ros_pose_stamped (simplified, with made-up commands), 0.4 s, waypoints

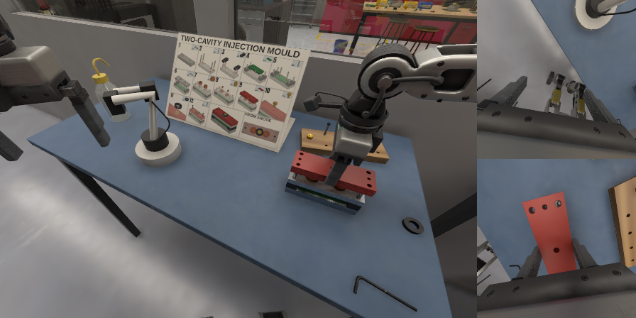R 382 -232 942, 0 -1 -100, 88 -47 0, 58. L 350 250 1070, 0 0 -100, 20 -98 0, 110. Base. Camera 121 -5 1253, 70 -5 -71, -6 -100 0
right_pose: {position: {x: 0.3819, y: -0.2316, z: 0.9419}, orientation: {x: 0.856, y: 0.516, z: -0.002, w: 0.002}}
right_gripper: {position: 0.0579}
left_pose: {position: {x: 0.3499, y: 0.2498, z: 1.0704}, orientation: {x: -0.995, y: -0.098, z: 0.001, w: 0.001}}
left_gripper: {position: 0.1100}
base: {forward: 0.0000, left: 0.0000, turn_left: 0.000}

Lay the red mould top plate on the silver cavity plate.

right_pose: {position: {x: 0.3858, y: -0.2334, z: 0.9234}, orientation: {x: 0.856, y: 0.517, z: -0.001, w: 0.004}}
right_gripper: {position: 0.0474}
left_pose: {position: {x: 0.3495, y: 0.2500, z: 1.0705}, orientation: {x: -0.995, y: -0.098, z: 0.001, w: 0.001}}
base: {forward: 0.0002, left: 0.0000, turn_left: 0.000}
